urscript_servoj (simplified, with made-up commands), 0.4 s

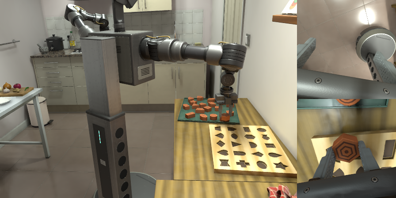R joints 99 91 -120 121 -71 -11 -101, 289 -537 867, 0 0 -100, 63 -78 0, 43. L joints -12 123 7 118 -68 25 129, 371 517 1096, 0 0 -100, 0 -100 0, 110. Torso joints 757. Base. Camera -939 -1059 1433, 71 62 -34, 65 -76 -5
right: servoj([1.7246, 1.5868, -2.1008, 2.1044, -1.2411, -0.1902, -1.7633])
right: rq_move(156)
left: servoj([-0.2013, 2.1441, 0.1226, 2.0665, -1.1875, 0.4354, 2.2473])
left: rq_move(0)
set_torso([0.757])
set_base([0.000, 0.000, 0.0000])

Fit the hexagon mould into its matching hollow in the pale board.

right: servoj([1.7001, 1.7342, -2.0208, 1.8316, -1.2656, -0.1008, -1.7733])
right: rq_move(179)
left: servoj([-0.2029, 2.1445, 0.1229, 2.0655, -1.1870, 0.4348, 2.2468])
set_base([0.000, 0.000, 0.0004])
